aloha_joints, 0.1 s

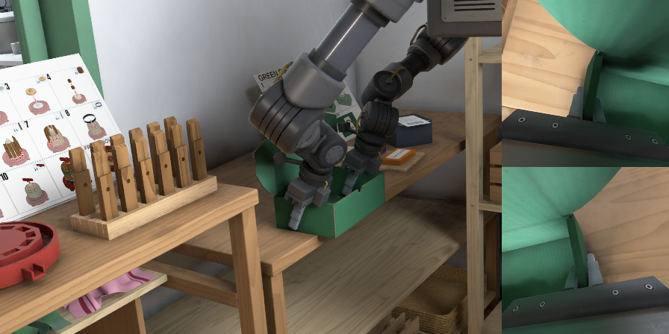R joints 46 17 -95 85 -38 -61 128, 472 -83 755, 45 0 -89, 3 -100 1, 10. L joints 36 27 -81 91 -33 -62 112, 468 152 753, 43 1 -90, 2 -100 0, 9. Torso joints 864. Base. Camera -420 1337 1331, 62 -73 -28, -78 -62 -10
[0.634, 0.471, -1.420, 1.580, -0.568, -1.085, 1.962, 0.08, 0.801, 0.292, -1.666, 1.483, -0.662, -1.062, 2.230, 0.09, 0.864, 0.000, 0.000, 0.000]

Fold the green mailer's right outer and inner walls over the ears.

[0.644, 0.478, -1.448, 1.583, -0.535, -1.069, 1.938, 0.00, 0.803, 0.280, -1.745, 1.441, -0.551, -1.072, 2.191, 0.08, 0.862, 0.000, 0.000, 0.000]
